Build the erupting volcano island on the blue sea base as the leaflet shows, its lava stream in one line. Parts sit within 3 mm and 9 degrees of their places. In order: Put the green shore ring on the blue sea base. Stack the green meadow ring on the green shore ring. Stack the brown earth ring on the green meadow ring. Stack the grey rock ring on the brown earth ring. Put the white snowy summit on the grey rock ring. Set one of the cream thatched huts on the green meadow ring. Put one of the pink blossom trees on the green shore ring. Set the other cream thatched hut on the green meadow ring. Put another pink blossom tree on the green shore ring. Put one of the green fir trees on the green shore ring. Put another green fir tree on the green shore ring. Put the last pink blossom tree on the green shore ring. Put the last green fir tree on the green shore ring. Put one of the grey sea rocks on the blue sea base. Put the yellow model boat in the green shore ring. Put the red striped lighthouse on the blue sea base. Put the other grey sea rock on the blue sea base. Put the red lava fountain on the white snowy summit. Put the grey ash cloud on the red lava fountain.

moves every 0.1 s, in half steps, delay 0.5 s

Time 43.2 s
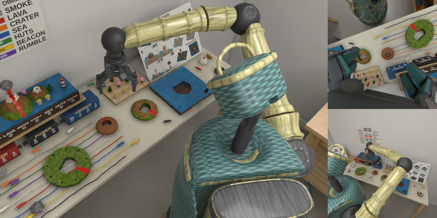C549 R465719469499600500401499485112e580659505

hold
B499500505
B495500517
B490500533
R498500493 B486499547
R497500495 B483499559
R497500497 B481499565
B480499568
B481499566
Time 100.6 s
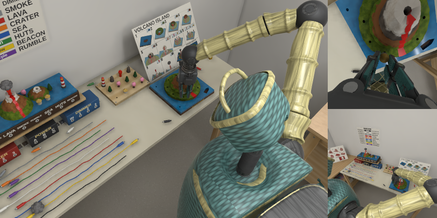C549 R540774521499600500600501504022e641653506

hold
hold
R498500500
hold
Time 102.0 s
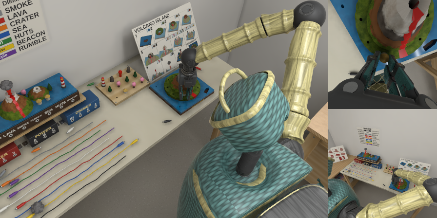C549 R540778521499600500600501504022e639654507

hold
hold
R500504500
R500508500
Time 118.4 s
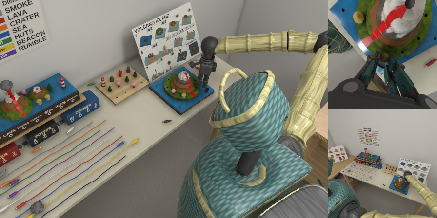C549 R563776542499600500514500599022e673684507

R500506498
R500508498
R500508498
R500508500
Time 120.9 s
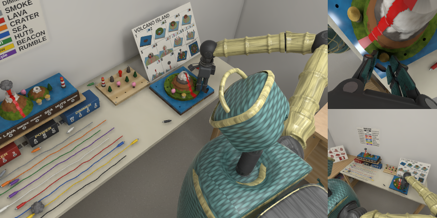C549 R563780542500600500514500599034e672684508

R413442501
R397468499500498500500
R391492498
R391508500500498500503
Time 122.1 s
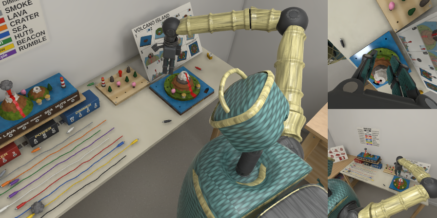C549 R512756543500600500513500599037e625666517

R438578501
R463588501
R485572501
R498550500
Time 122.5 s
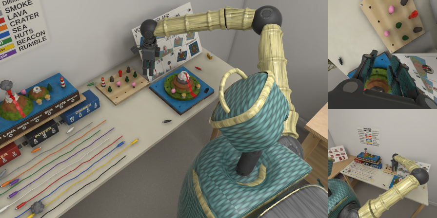C549 R492760543500600500512500599037e607668518

R502526500
hold
hold
hold
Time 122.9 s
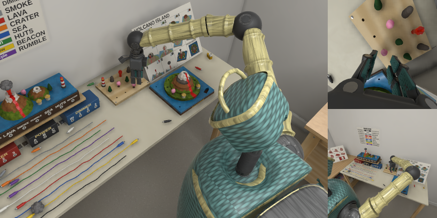C549 R480777544500600500511500599037e591677521

hold
hold
R502500500
hold
hold
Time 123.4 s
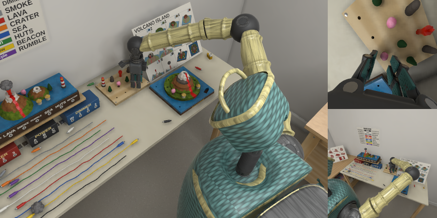C549 R480782544499600501511500599037e589680522

hold
R498510500500498500500
R498520500
R500522500
R500518498
R500512498
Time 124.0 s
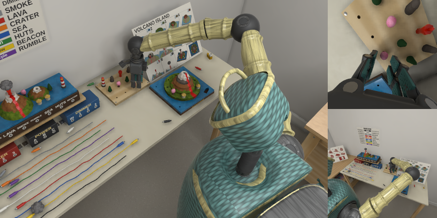C549 R480782544499600501511500599037e590680522

hold
hold
R498500500500500500478
hold
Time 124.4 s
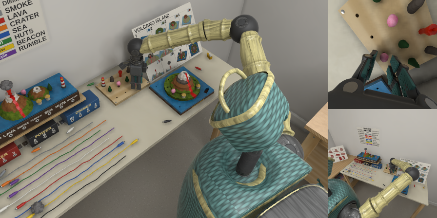C549 R480786544499600500511500599037e589682522

hold
hold
R500496500
R500484500
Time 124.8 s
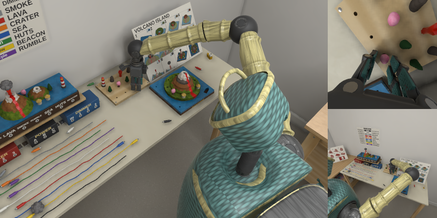C549 R480787544499600500511500599037e589683522

R500466498
R500444498
R504428501
R521416505500498500500
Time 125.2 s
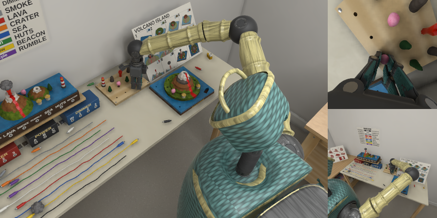C549 R480787544499600500511500599017e588683522

R543416509500496500500
R567430512500488500500
R582448516499480498500
R592464519499476498500
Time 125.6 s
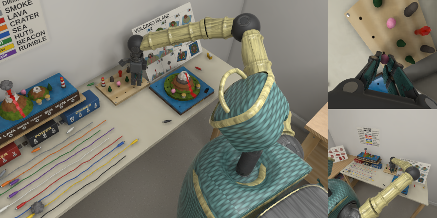C549 R480778544499600501511500599017e590679521

R597472518498476500500
R600476519500476500500
R602480521500474498500
R598482520499474498500
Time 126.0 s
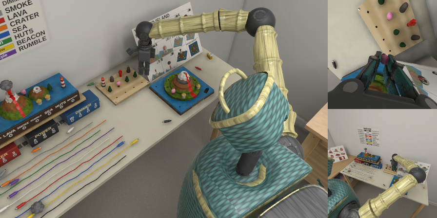C549 R491762546499600501504499600017e602671520

R599482518499474498500
R600482519500476498500
R600484519500476500500
R600498519499474498500
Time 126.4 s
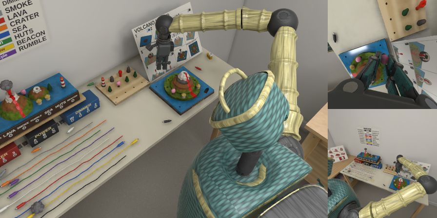C549 R516755550499600501483499599017e629671518

R598514520500476498500
R584544517500478498500
R567566512500480498500
R541584508499488498500
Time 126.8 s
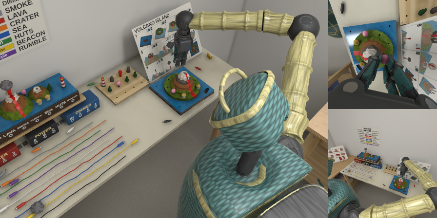C549 R535752553499600501467499594017e645673515

R520584503
R508568500500498500500
R502544499e500520506
R500520498e501514504
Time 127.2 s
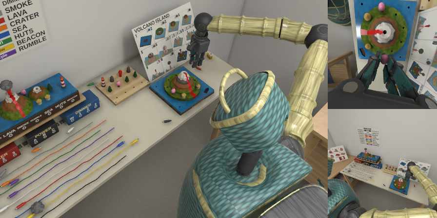C549 R555758557499600501451499587017e663680511

hold
hold
hold
hold
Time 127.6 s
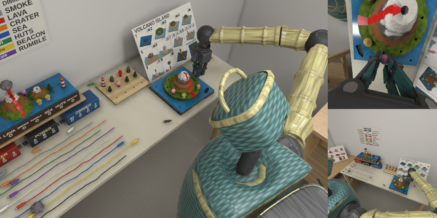C549 R560775558499600500447499585017e667688512

hold
R498500500
R496498499
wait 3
R500506500
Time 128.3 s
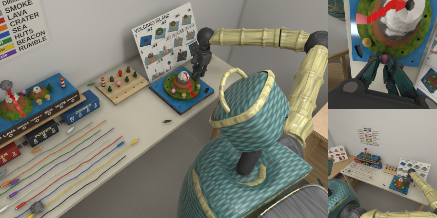C549 R560776558499600500447499585017e667688512

R500512500502500500500
R500512498
R500510498
R499508498
R498508500
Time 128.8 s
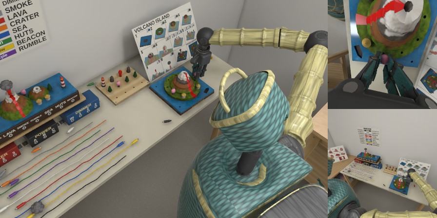C549 R559776558499600500447499585017e667688512

hold
hold
hold
R499504498
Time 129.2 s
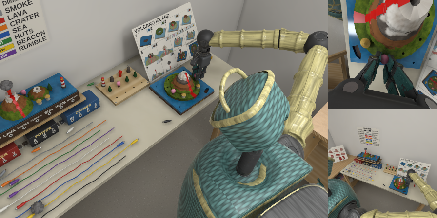C549 R559778558499600501447498585017e667689512

R499510498
hold
R500502500500500500515
hold
hold
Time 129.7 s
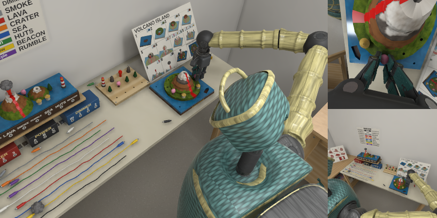C549 R559779558499600501447498585017e666690512

hold
R499496498
R499478498
R496454499
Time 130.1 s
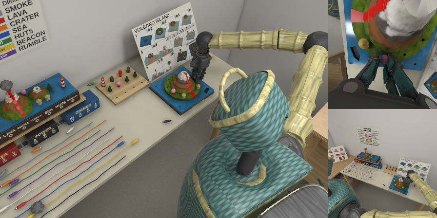C549 R559781558499600501447498585017e666690513

R492428498
R486406499
R472400495
R454406493500498498500
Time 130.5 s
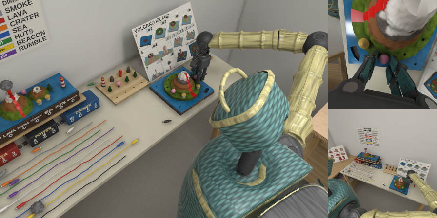C549 R559780558499600501447499585032e667689512

R430428491500496498500
R411454486501494496500
R399486485501494496500e407476524
R397512483500492498500
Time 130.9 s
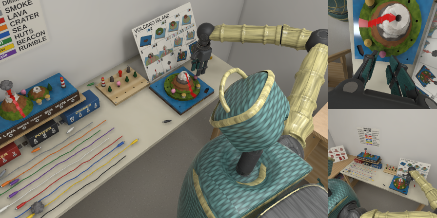C549 R558766558499600501447498585032e667685511

R397526483502492499500
R395528484502492499504
R395530482502494499500
R397530483502494499500
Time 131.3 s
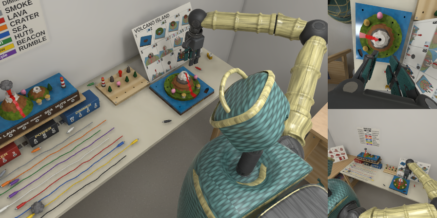C549 R541749556500600502444499583032e649674514

R396530487502492499500
R395530491502492500500
R396532497502492500500
R401532508502494499500
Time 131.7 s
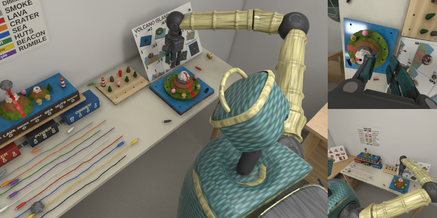C549 R518755553503600503439500579036e626673519

R408536529502494499500
R421542546504494501500
R444560544504494501500
R468574531
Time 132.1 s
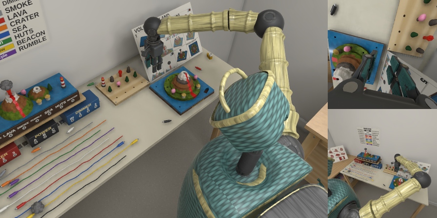C549 R498760550504600504436500577036e609674521

R487566517
R498546508
R501524502
hold
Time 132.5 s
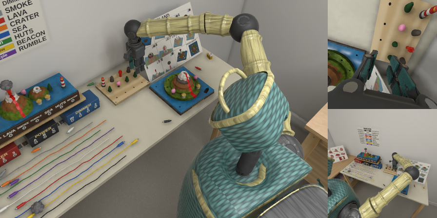C549 R478768556505600505432500573036e587681521

hold
hold
hold
hold
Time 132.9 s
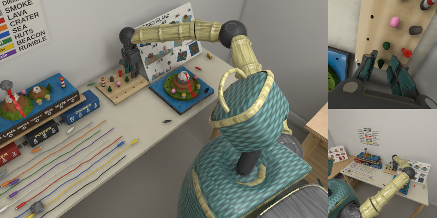C549 R473781561505600506431500572036e580689523

R502500500
hold
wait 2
R500510498
R500520498
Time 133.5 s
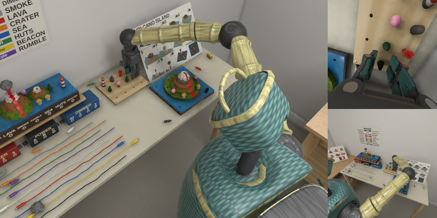C549 R473782561505600506431499572036e580690523

R500522500
R498518500
R498512500
R500506500
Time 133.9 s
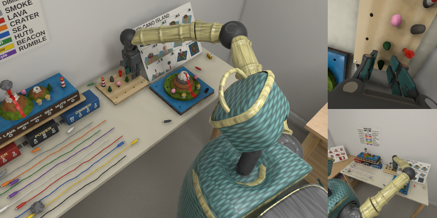C549 R474782561505600506431499572036e580690523

hold
R500500498500500500479
hold
hold
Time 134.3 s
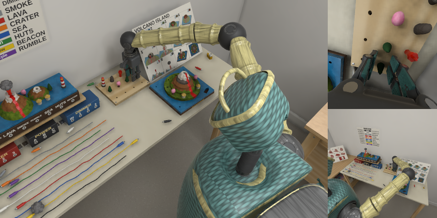C549 R474787561505600506431499572036e579692523

hold
R500496500
R500484500500500500495
R500468500
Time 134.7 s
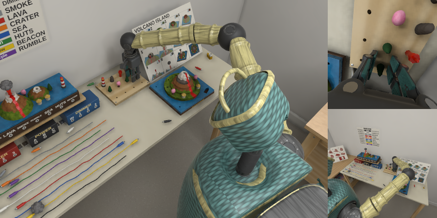C549 R474788561505600506431499572033e579692523

R503450497
R509438490
R525442473500508500500
R544458457498518500500
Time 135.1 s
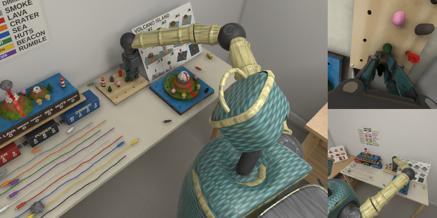C549 R474787561505600506431499572019e579692523

R564476450498526500500
R579488447498530500500
R590494452498532500500
R594494461499532498500
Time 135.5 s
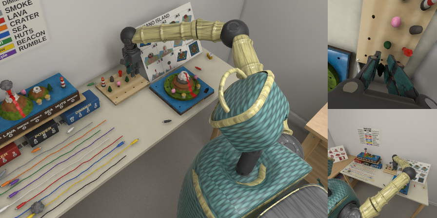C549 R474777560505600506431499572019e582687522

R596496468499532498500
R593500474498530500500
R575506479498522500500
R555514485499512498500
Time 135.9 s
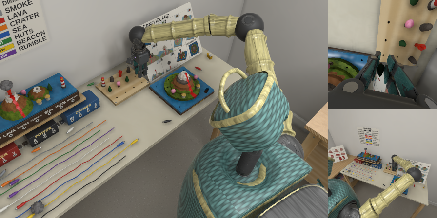C549 R487771550505600506445498583019e596678522

R529524491499506498500
R509528496
R500518500
hold
